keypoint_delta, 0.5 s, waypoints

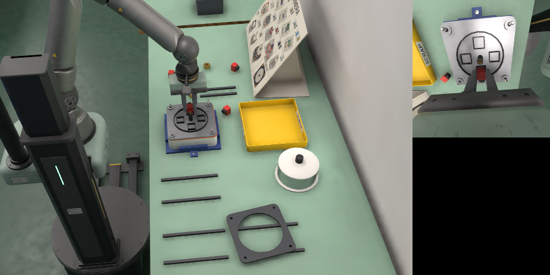R -81 1028 1078, 0 100 0, -99 0 -10, 19. Base. Camera 1912, -2 74 68, 100 3 0

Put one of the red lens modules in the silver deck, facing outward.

R499503500515500501485500498
